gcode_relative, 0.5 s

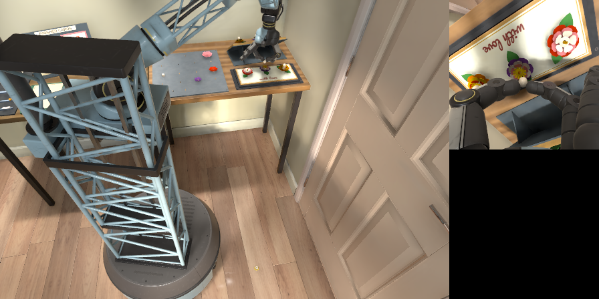R 717 -461 875, 0 0 -100, 26 97 0, 8, tips 0 -18 158, 30 113 166, 0 13 160, -30 115 165. Camera -615 -398 1691, 65 7 -75, 11 -99 0

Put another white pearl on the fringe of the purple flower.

G91 G1 X-6.2 Y-5.6 Z-7.2 A0.0 B0.0 C0.0 S0.0
